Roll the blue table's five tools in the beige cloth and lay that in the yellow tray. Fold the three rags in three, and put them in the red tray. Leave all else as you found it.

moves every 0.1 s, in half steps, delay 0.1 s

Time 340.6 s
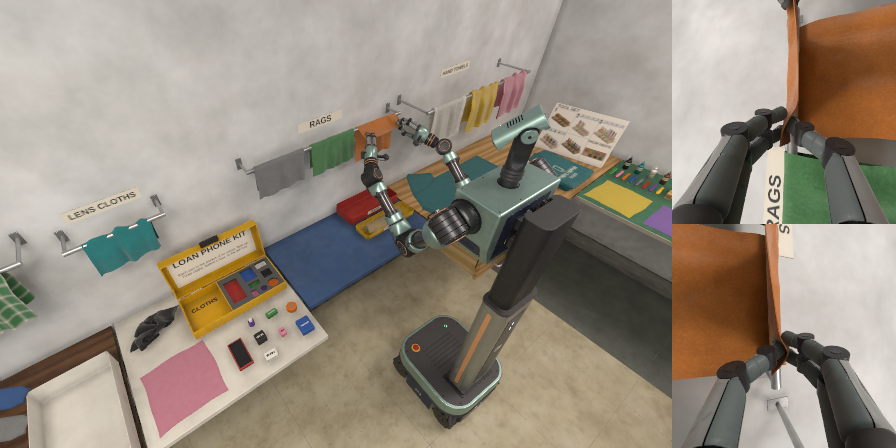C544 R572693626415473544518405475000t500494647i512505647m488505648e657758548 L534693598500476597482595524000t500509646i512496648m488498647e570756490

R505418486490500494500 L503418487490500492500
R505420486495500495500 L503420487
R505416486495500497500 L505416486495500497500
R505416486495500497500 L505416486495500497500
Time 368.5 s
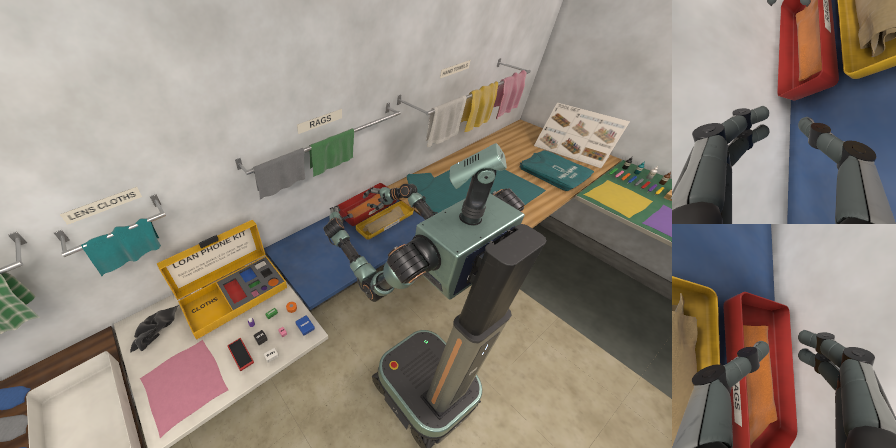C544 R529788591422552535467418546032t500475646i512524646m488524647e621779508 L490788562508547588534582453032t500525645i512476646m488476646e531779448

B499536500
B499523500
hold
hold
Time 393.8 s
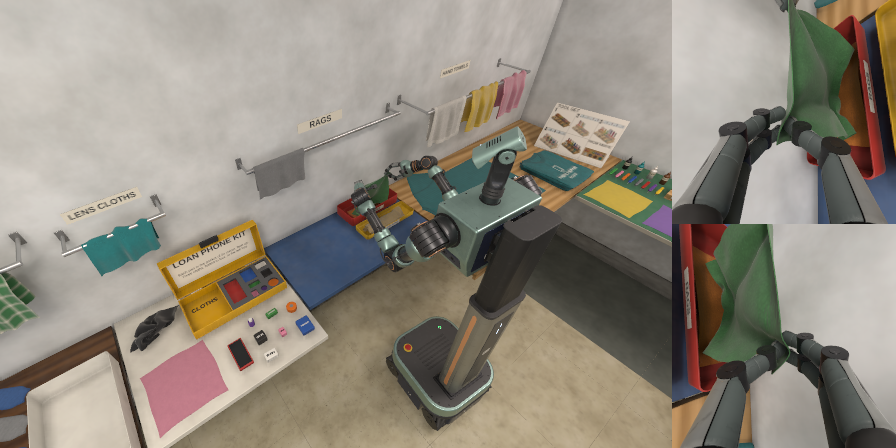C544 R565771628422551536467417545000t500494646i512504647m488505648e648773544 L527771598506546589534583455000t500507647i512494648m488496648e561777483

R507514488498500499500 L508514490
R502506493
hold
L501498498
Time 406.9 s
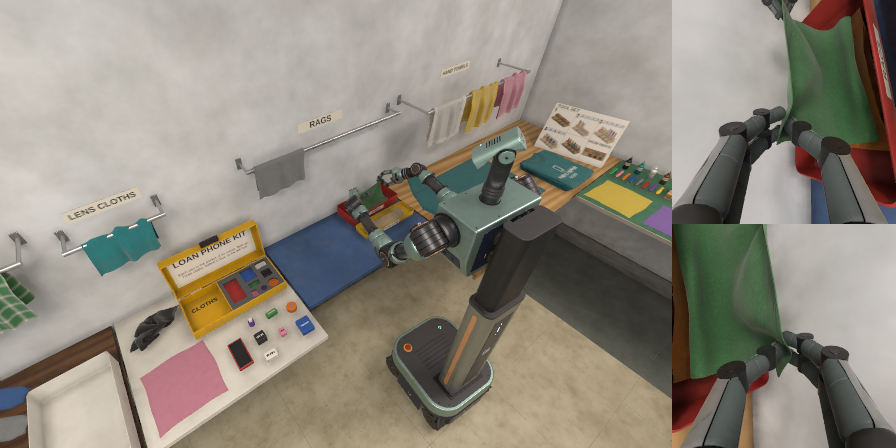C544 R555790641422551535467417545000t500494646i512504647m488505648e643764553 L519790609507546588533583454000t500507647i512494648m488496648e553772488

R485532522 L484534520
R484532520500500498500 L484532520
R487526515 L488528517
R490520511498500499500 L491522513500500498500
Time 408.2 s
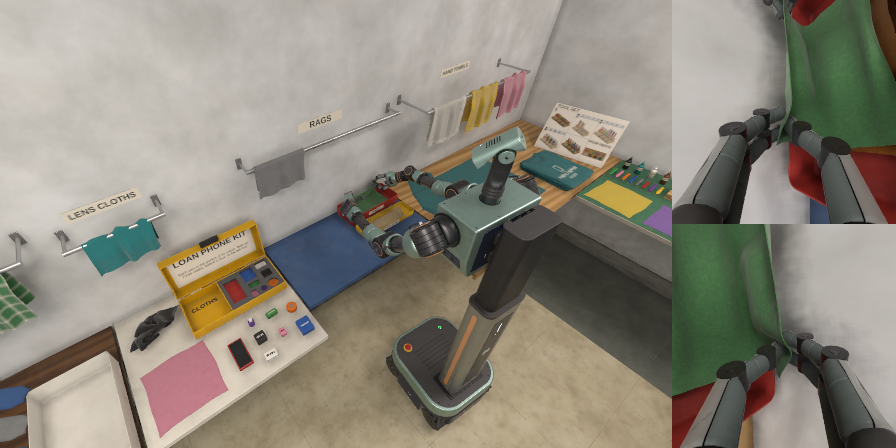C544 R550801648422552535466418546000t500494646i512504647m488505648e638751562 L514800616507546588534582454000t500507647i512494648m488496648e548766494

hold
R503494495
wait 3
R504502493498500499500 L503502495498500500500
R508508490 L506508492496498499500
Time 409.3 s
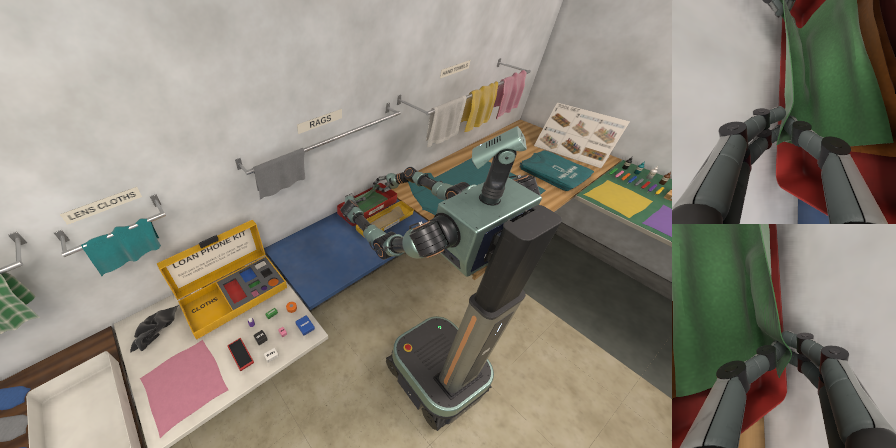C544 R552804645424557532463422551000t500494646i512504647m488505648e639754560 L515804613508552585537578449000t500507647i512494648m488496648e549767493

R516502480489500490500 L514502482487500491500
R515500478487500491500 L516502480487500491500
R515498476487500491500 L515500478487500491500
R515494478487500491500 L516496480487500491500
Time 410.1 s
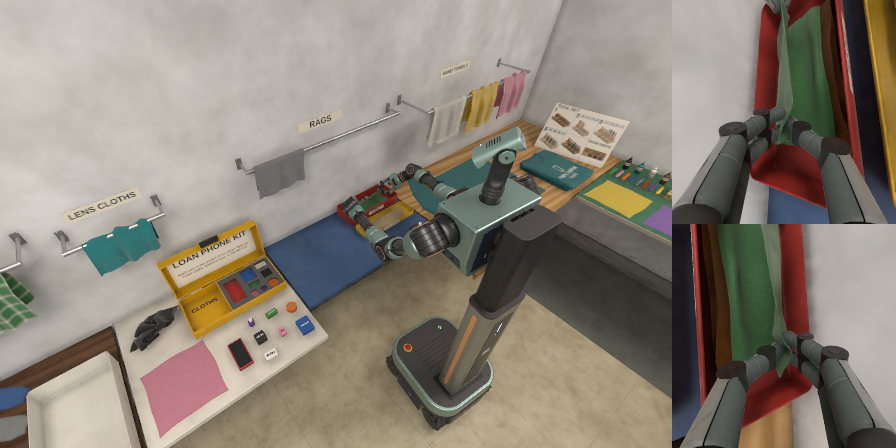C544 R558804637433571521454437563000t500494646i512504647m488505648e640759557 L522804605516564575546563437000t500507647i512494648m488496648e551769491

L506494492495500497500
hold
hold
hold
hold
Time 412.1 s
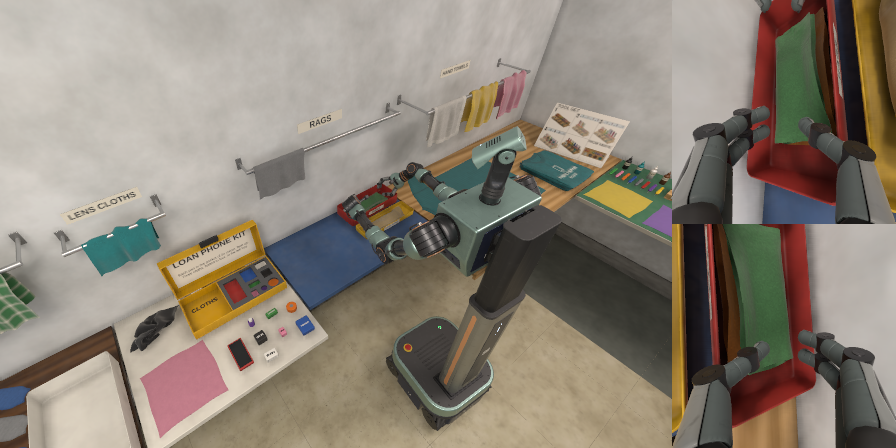C544 R559802635433572520453439564032t500475645i512524646m488524646e641761556 L522802603517565575547561436032t500525645i512476646m488476646e552770490

R508490490 L506490492502500501500
R509486486502498501500 L509486487
R514484482503500503500 L512484481503500503500
R515480478505500505500 L515480478505500505500
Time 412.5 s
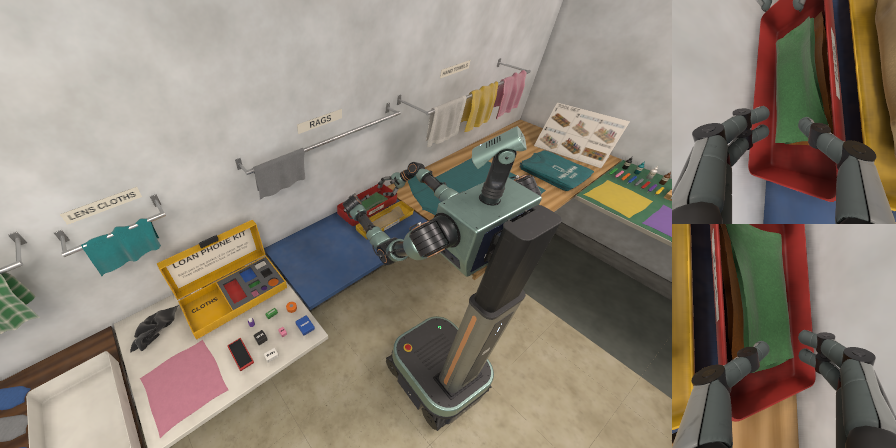C544 R561800632432571521454437563032t500475645i512524646m488524646e643765553 L524800601516564576546563437032t500525645i512476646m488476646e554772488

R515478478507500504500 L517480477507500504500
R517474477510500506500 L517474477510500506500
R517472477511500510500 L517470477512500507500
R517468475513500511500 L519468475515500511500
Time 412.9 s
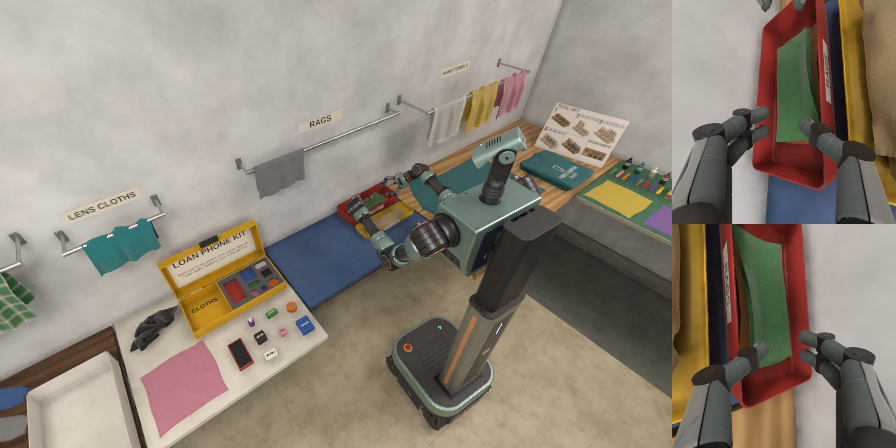C544 R564795628429566525457432559032t500475645i512524646m488524646e647771547 L527795597513559580543569442032t500525645i512476646m488476646e559777483

R518464473517500512500 L521464474517500512500
R519464475518500514500 L519464475517500512500
R517468477515500513500 L515468478515500513500
R512476483513498509500 L510476483513500509500
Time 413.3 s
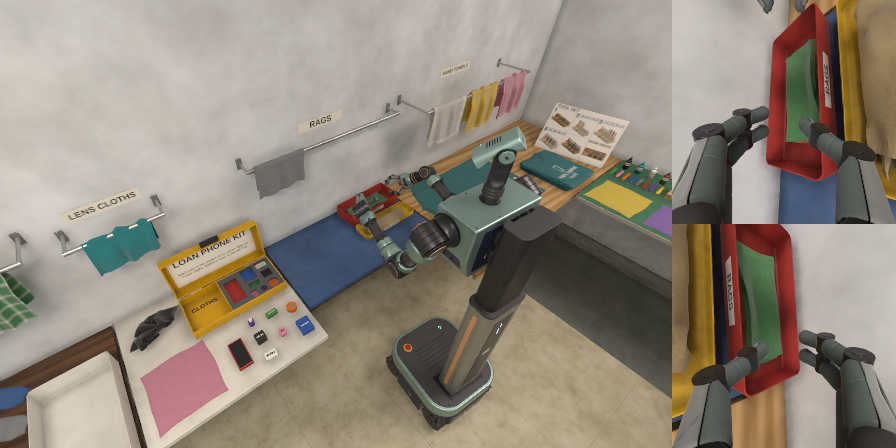C544 R568788623424556532464421550032t500475645i512524646m488524646e652777539 L531788592508550586536579451032t500525645i512476646m488476646e565781476

R507482488510498506500 L508482490510500506500
R503490495505500503500 L505490495
R501496498
hold
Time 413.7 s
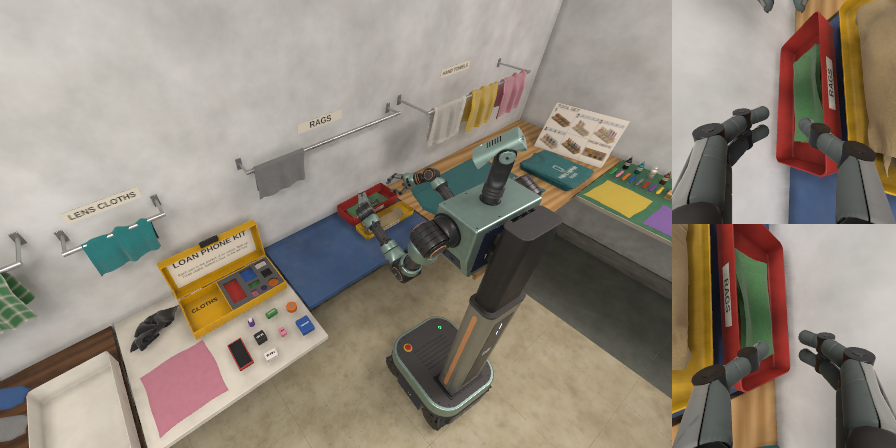C544 R569786622422552534466419547032t500475645i512524646m488524646e654778537 L532786591507547588534582454032t500525645i512476646m488476646e568782474

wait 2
L500498498500500502500
B500505501
L501498498 B499514504
B498525507
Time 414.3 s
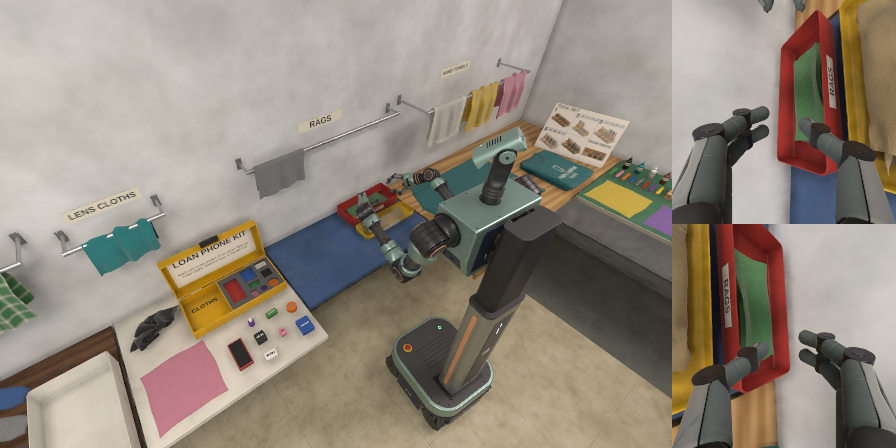C544 R566786620422552534466419547032t500475645i512524646m488524646e651779536 L529786589505547588534582454032t500525645i512476646m488476646e566782473

B498535509
B497544512
B496553514
B496558516
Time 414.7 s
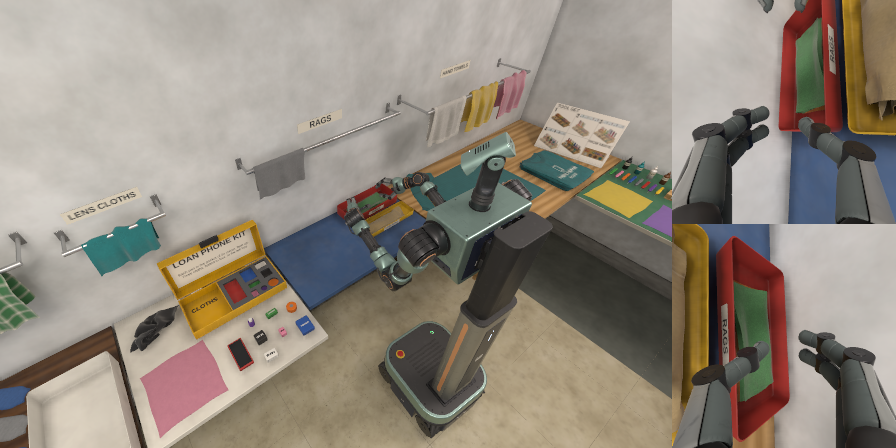C544 R547786608421553531464419545032t500475645i512524646m488524646e635778526 L511786576503547588535582455032t500525645i512476646m488476646e551782460

B496565517
B495568518
B494569519
B494571520
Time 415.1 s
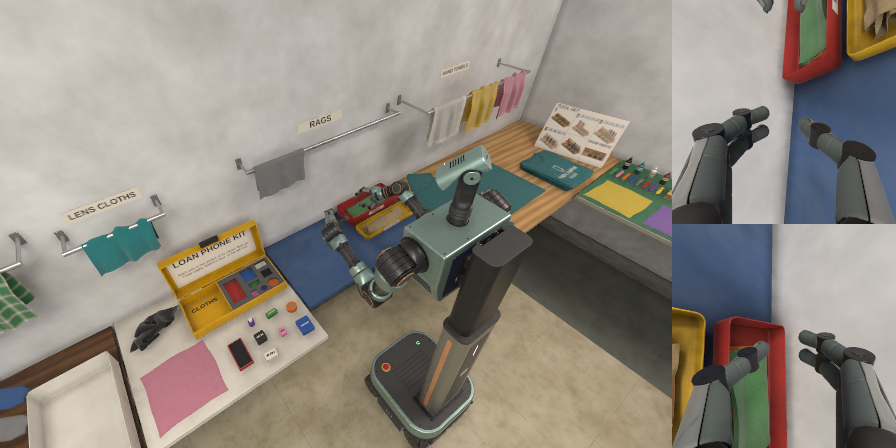C544 R512786584419553527461419543032t500475645i512524646m488524646e609779510 L478786550498547588538582457032t500525645i512476646m488476646e529782440

B495569519
B495566518
B496562517
B496558516
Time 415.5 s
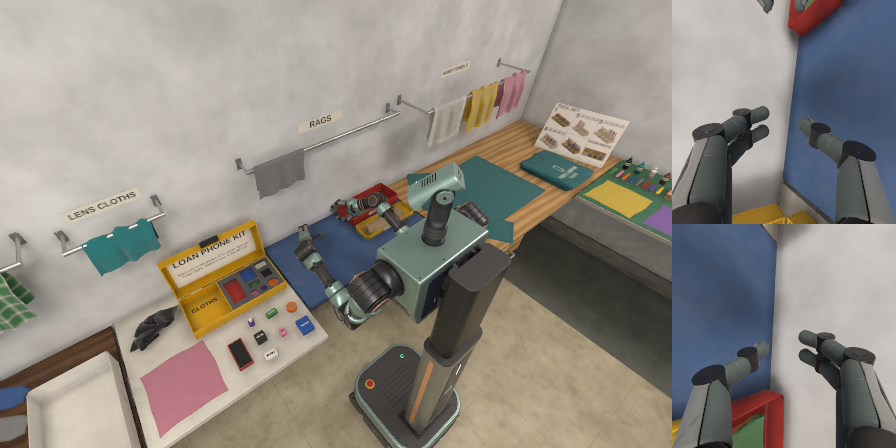C544 R486786564418553523459419541032t500475645i512524646m488524646e583779492 L454786528494547588540582459032t500525645i512476646m488476646e507782417

B497550514
B497543512
B497533509
B498523506
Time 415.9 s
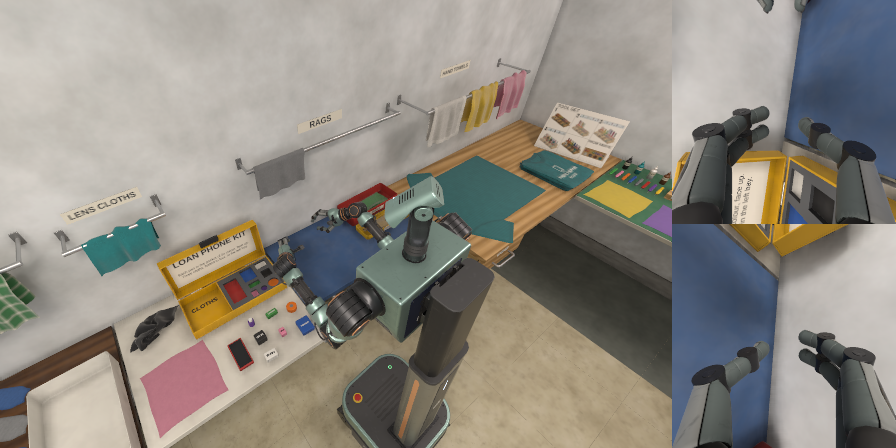C544 R466786546417553520458419540032t500475645i512524646m488524646e567779479 L435786509490547588542582461032t500525645i512476646m488476646e493782402

B499513503
hold
hold
hold
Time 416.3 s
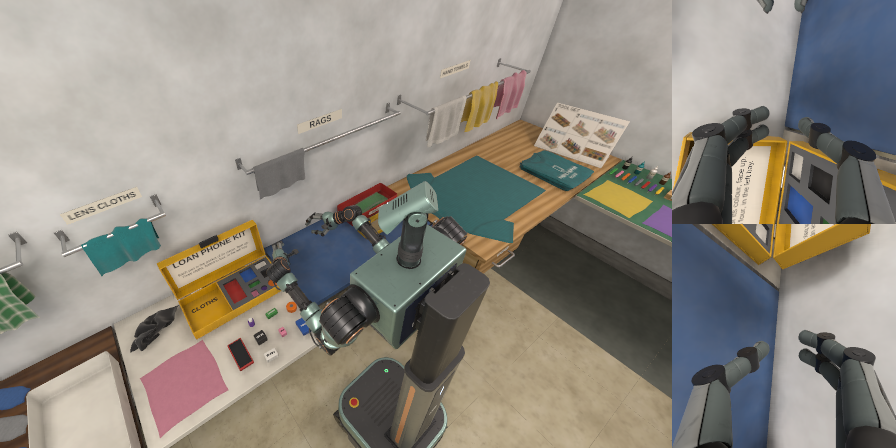C544 R465786545417553520458419540032t500475645i512524646m488524646e564778477 L434786508490547588542582461032t500525645i512476646m488476646e491782400

hold
hold
hold
hold
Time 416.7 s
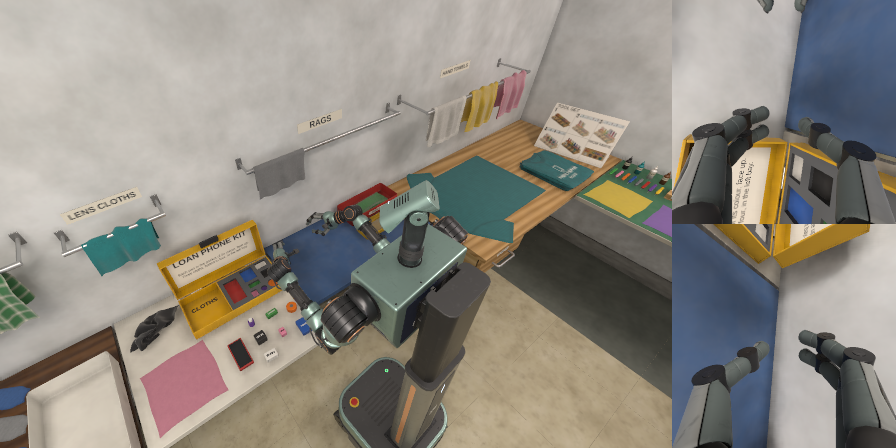C544 R465786545417553520458419540032t500475645i512524646m488524646e564778477 L434786508490547588542582461032t500525645i512476646m488476646e491782400

hold
R499494502503500503500 L499494502503500503500
R495490505508502506500 L494488508508502506500
R492486510513502509500 L489482515513502509500
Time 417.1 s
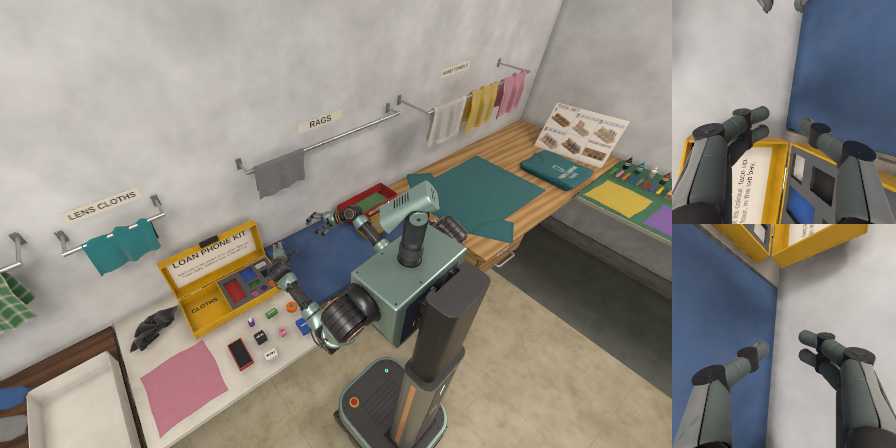C544 R464785546416550521460417538032t500475645i512524646m488524646e564779477 L434785509489544589540584463032t500525645i512476646m488476646e491782400

R491482513515502513500 L486478518515502513500
R488478517519504518500 L485472522519504518500
R488472519524504523500 L482466527524506523500
R488468517527504524500 L482464527526504523500
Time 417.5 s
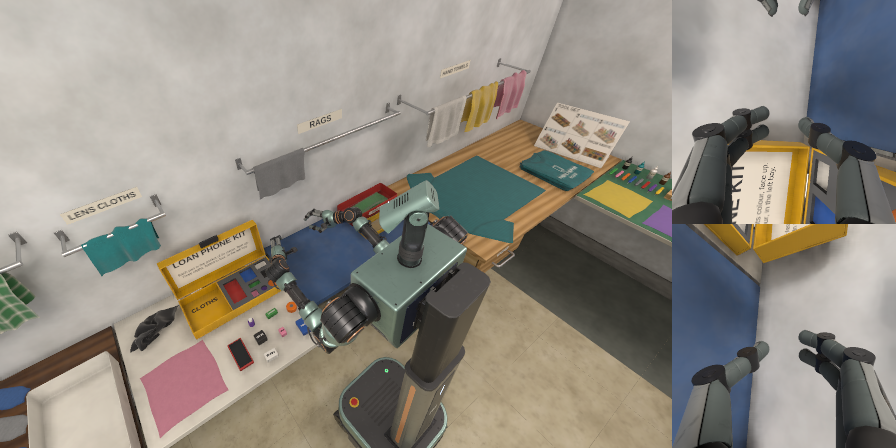C544 R461780550411536529471408527032t500475645i512524646m488524646e565779475 L430779514487531594528592474032t500525645i512476646m488476646e488781401

R489466515527504524500 L483462525526504523500
R493462512527506524500 L486460520526504523500
R496462509526506523500 L490460517526504523500
R499462506526504523500 L493460514526504523500
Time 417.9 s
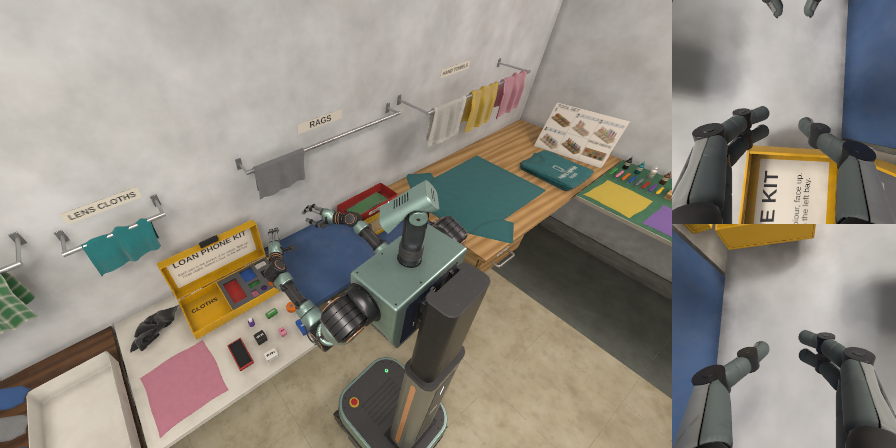C544 R459772553408512538490401507032t500475645i512524646m488524646e565780473 L426770519487508599510599493032t500525645i512476646m488476646e486780402

R501462506526504523500 L495460514527506524500
R505460503527504524500 L497460511527506524500
R506458499527504524500 L498462509526504523500
R509460496526504523500 L501462504526504523500
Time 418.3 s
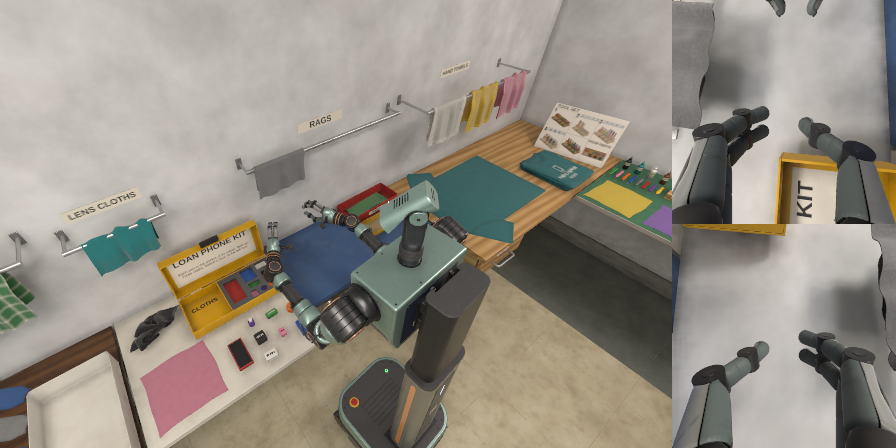C544 R460764554409492540504401491032t500475645i512524646m488524646e566781472 L426763522490490599496599509032t500525645i512476646m488476646e483779403

R511460493526506523500 L502462501527504524500
R514462490527506524500 L506464499527506524500
R516462488527504524500 L508464498526506523500
R519462483528504524500 L509466496526504523500
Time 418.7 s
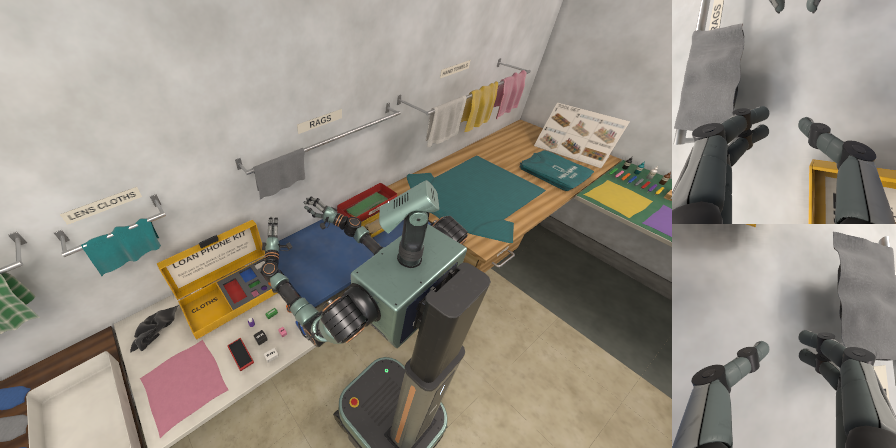C544 R463755552414467539522407470032t500475645i512524646m488524646e567781471 L427754522498468595478593531032t500525645i512476646m488476646e479777405

R520462483526504523500 L509468494526504523500
R520468483524504521500 L508472492524504521500
R519472483519504518500 L510476489519502518500
R515480486513504513500 L508484492513502513500
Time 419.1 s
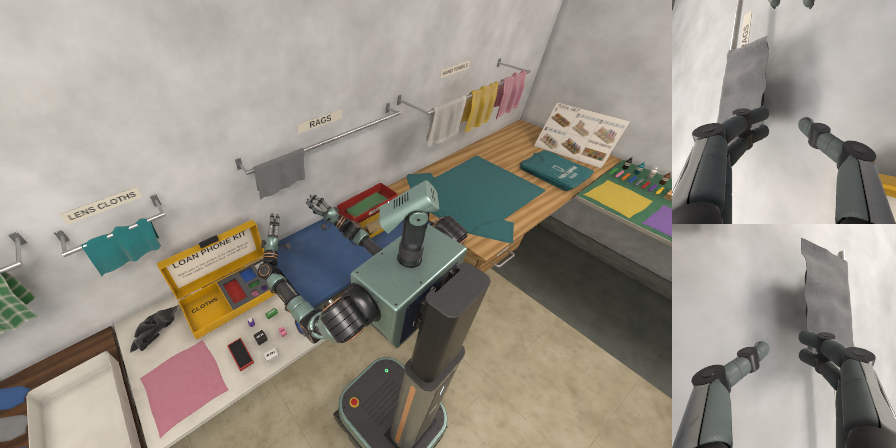C544 R467749549421450536532416456032t500475645i512524646m488524646e567782470 L428749520505455589467583544032t500525645i512476646m488476646e477775407

R512484489511502510500 L509490494510502508500
hold
R503496497
hold
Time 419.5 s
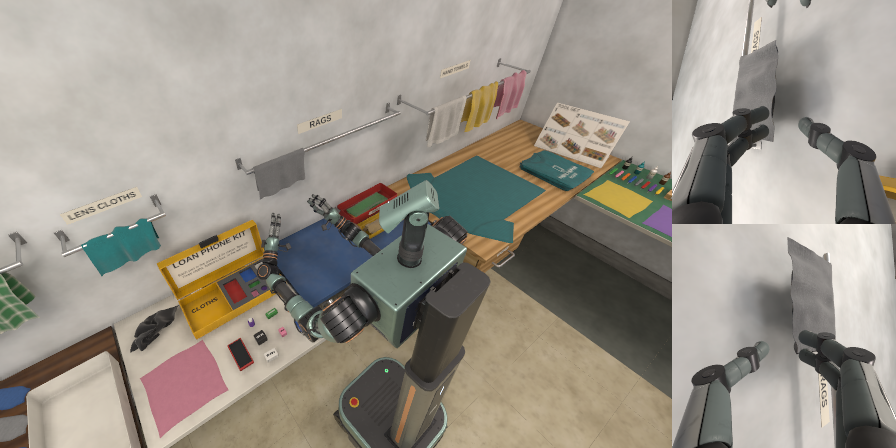C544 R468748548423447534535419453032t500475645i512524646m488524646e567782469 L429748520507452587465581547032t500525645i512476646m488476646e476775407

L501496498
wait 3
R500498498
hold
R501498498
hold
hold
R497494503 L497494505500500502500
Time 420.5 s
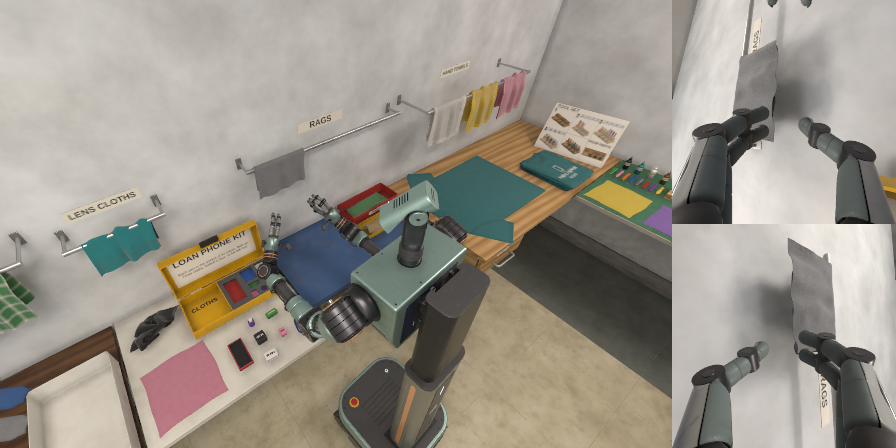C544 R468748548423447534535419453032t500475645i512524646m488524646e567782469 L429748520507452587466581547032t500525645i512476646m488476646e476775407

R490488511502500501500 L492488510
R484478518 L484480518502500501500
R479470526505500503500 L477476526503500503500
R475464531 L475470531505500503500
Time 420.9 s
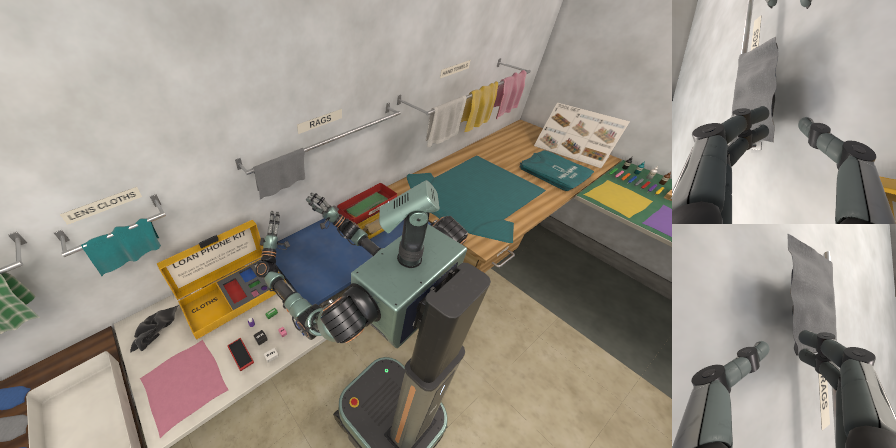C544 R465746551423446534535420452032t500475645i512524646m488524646e563779474 L426746523508451587465580548032t500525645i512476646m488476646e472770412

R475464531503500503500 L475468531503500503500
R477460526503500503500 L478466528503500503500
R482460521504502501500 L482464521503500503500
R487458515 L487462515502500501500
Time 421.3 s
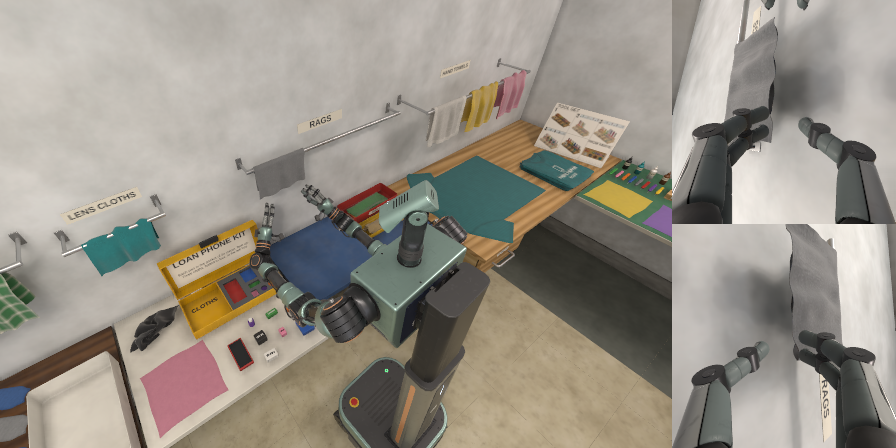C544 R459737558424443532537422449032t500475645i512524646m488524646e558774481 L420739530509449585463578551032t500525645i512476646m488476646e466762418

R493456512502500501500 L490456511
R494454510 L494452510502500501500
R494454508 L496454507
R497462505 L497462505
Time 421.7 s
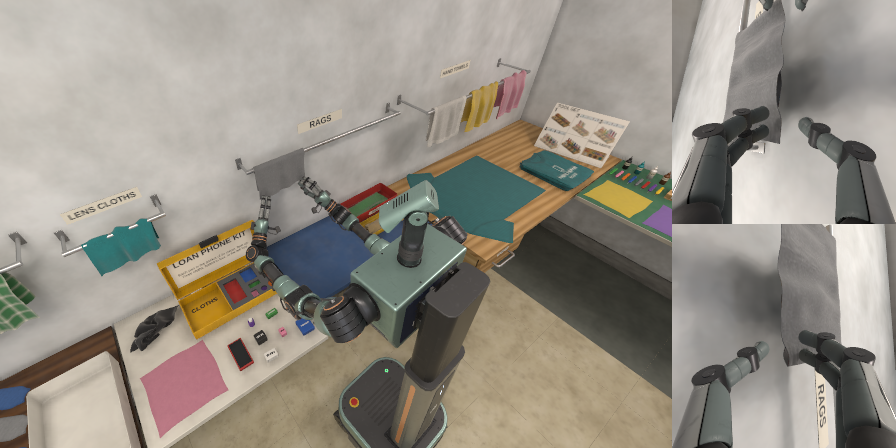C544 R457728561425442531538423448032t500475645i512524646m488524646e555771484 L418730533510447585462577552032t500525645i512476646m488476646e463757421

R499472502 L499472502
R500484500500500502500 L500482500
hold
hold
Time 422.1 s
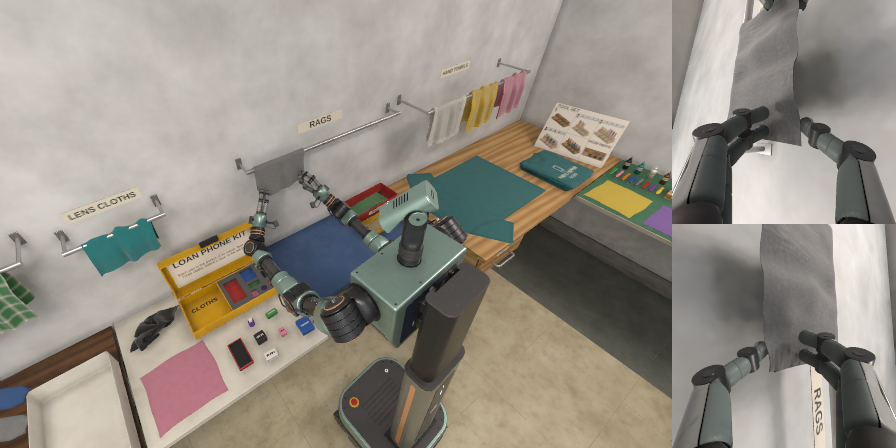C544 R457725561425442531538423448032t500475645i512524646m488524646e554770485 L418726533510447585462576552032t500525645i512476646m488476646e463756422

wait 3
L503498497
hold
L503498497
hold
hold
Rt500505500i500495500m500495500 Lt500495500i500504500m500505500
hold
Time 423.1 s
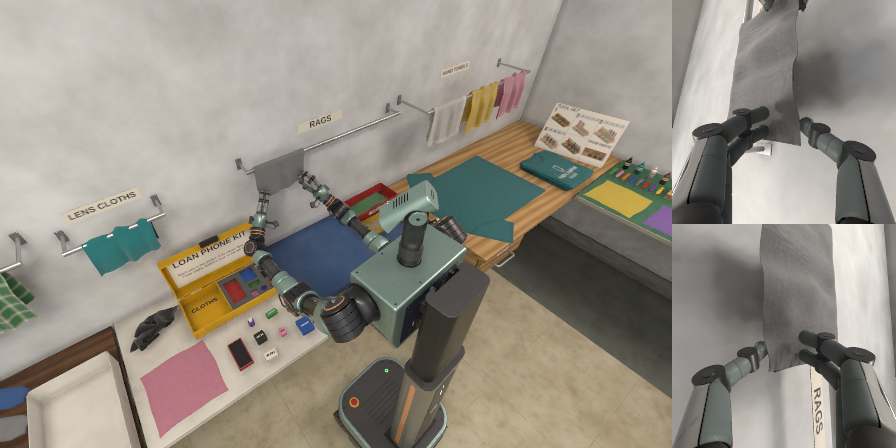C544 R457725561425441531538423448032t500475645i512524646m488524646e554770485 L418726533510448585462577552032t500525645i512476646m488476646e463757422

Rt500505500 Li500504500
Rt500505500i500495500m500495500 Lt500496500i500504500m500505500
Rt500505500 Lt500496500i500504500m500505500
Rt500505500i500496500m500495500 Lt500496500i500504500
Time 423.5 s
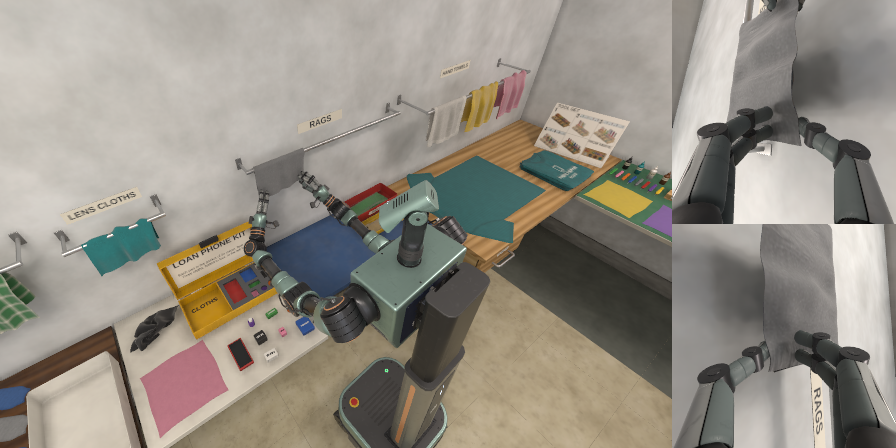C544 R457725561425441531538423448018t500482645i512517646m488517646e554770485 L418726533510448585462577552019t500518645i512482646m488483646e463757422

Rt500505500i500495500m500495500 Lt500496500i500504500m500505500
Rt500505500m500495500 Lt500496500i500504500m500505500
Rt500505500i500495500m500495500 Lt500496500i500504500m500505500
Rt500505500i500495500m500495500 Lt500496500i500504500m500505500
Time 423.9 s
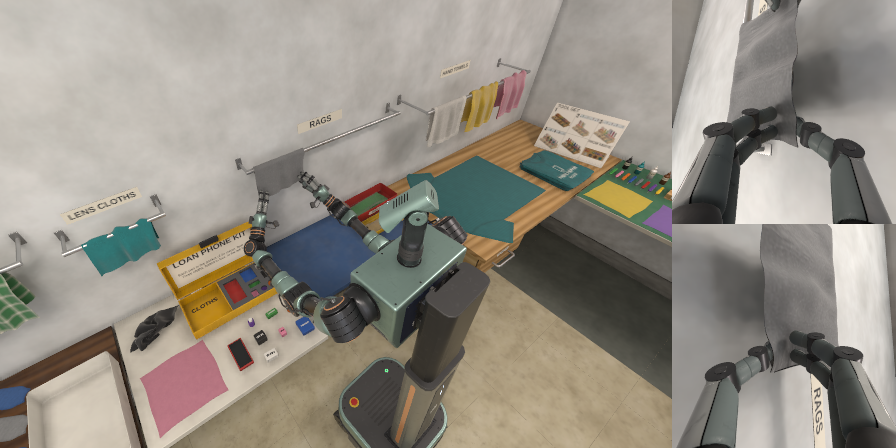C544 R457725561425441531538423448007t500488645i512512646m488512647e554770485 L418726533510448585462577552009t500513645i512486646m488488647e463757422

Rt500505500i500495500m500495500 Lt500496500i500504500m500505500
Rt500505500i500495500m500495500 Lt500496500i500504500m500505500
Rt500505500i500495500m500495500 Lt500496500i500505500m500505500
Rt500505500i500495500m500495500 Lt500496500i500505500m500505500
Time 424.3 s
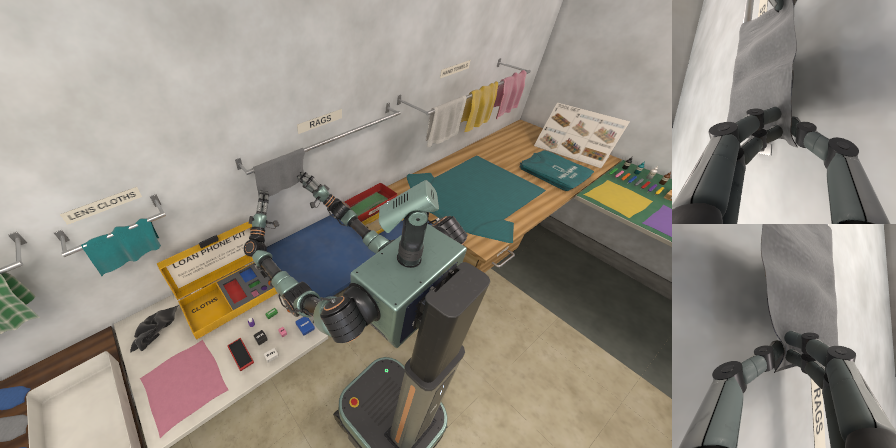C544 R457725561425441531538423448000t500493646i512508647m488508647e554770485 L418726533510448585462577552001t500509645i512490646m488493647e463757422

Rt500506500i500494500m500494500 Lt500496500i500505500m500505500
Rt500502499i500493499m500493499 Lt500495500i500505500m500506500
Rt500506497i500494497m500494497 Lt500496500i500506500m500506499
Rt500512495i500491496m500490496 Lt500499499i500507499
